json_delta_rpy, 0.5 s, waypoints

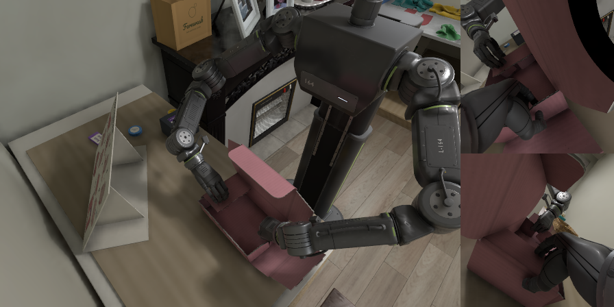R 486 -85 90, -14 27 -95, 5 96 27, 50, tips 12 8 104, 17 70 105, 4 72 105, -10 71 102, -23 72 92. L 449 124 48, -21 6 -97, -1 100 7, 0, tips 14 -29 90, 17 -41 89, 5 -37 52, -9 -36 47, -18 -35 43. Base. Camera 824 305 824, -48 -49 -73, -73 69 2

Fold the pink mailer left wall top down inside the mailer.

{"right": {"position": {"x": 22.0, "y": -2.9, "z": -2.0}, "rotation": {"roll": -2.0, "pitch": -11.7, "yaw": 16.3}, "grip": 0.85, "thumb": {"thumb_x": 0.0, "thumb_y": -7.7, "thumb_z": 0.1}, "index": {"index_x": 0.0, "index_y": 8.0, "index_z": 0.2}, "middle": {"middle_x": -1.7, "middle_y": 11.1, "middle_z": 0.4}, "ring": {"ring_x": 0.0, "ring_y": 7.2, "ring_z": 0.1}, "little": {"little_x": 0.2, "little_y": 7.5, "little_z": -2.6}}, "left": {"position": {"x": -2.8, "y": 1.8, "z": -8.9}, "rotation": {"roll": 0.1, "pitch": 0.3, "yaw": -0.1}, "grip": 0.01, "thumb": {"thumb_x": 2.4, "thumb_y": -18.3, "thumb_z": -9.3}, "index": {"index_x": 2.7, "index_y": 13.6, "index_z": -8.8}, "middle": {"middle_x": 0.0, "middle_y": 0.0, "middle_z": -0.1}, "ring": {"ring_x": -0.3, "ring_y": 0.6, "ring_z": 0.6}, "little": {"little_x": 0.3, "little_y": 0.0, "little_z": 0.0}}, "base": {"forward": -0.1, "left": 0.0, "turn_left": 0.0}}
